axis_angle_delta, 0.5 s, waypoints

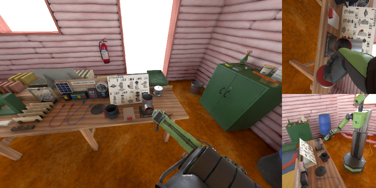R 439 -471 89, -11 -73 -67, 96 9 -26, 21, tips 15 27 124, 23 64 126, 6 64 125, -10 43 55. Base. Head -34 38. Camera 122 -49 729, 65 -44 -62, -56 -83 0

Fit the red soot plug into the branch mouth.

position: 0.6 3.1 0.5; rotation: -0.39 0.45 0.81 32.4; gripper: 0.7; thumb: 0.2 2.2 -0.7; index: -0.2 -1.4 -0.4; middle: 0.0 -0.9 -0.3; ring: 0.0 0.0 0.0
base: 0.0 0.0 0.0
